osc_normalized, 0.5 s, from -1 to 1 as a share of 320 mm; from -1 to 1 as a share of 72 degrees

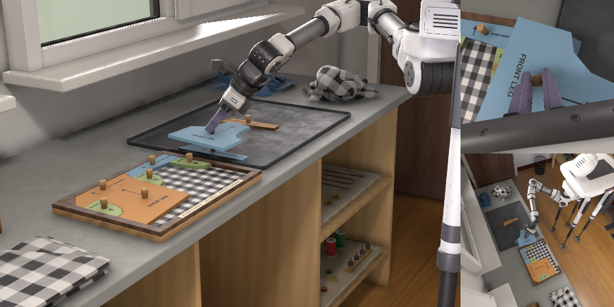R 743 159 95, 56 26 -79, 44 -90 1, 15. Base. Camera -329 1658 670, 53 -78 -33, -83 -55 -3

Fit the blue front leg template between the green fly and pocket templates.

[-0.047, 0.170, -0.002, -0.003, 0.001, 0.415, 1.00, 0.000, 0.000, 0.000]
